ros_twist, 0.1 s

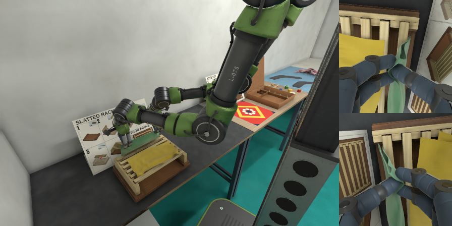R 520 112 173, 0 0 -100, -98 21 0, 0, tips 0 -4 142, 12 8 145, -12 7 145. L 560 298 173, 0 0 -100, 98 -22 0, 0, tips 0 4 142, 12 -8 145, -12 -6 145. Base. Camera -23 673 734, 54 -67 -51, -79 -62 -2

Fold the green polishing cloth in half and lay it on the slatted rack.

right_twist: {linear: {x: -0.115, y: 0.021, z: -0.084}, angular: {x: 0.00, y: 0.00, z: 0.00}}
right_gripper: {position: 0.000}
right_thumb: {thumb_x: 0.000, thumb_y: 0.000, thumb_z: 0.000}
right_index: {index_x: 0.000, index_y: 0.000, index_z: 0.000}
right_middle: {middle_x: 0.000, middle_y: 0.000, middle_z: 0.000}
left_twist: {linear: {x: -0.118, y: 0.021, z: -0.081}, angular: {x: 0.00, y: 0.00, z: 0.00}}
left_gripper: {position: 0.000}
left_thumb: {thumb_x: 0.000, thumb_y: 0.000, thumb_z: 0.000}
left_index: {index_x: 0.000, index_y: 0.000, index_z: 0.000}
left_middle: {middle_x: 0.000, middle_y: 0.000, middle_z: 0.000}
cmd_vel: {linear: {x: 0.000, y: 0.000}, angular: {z: 0.00}}
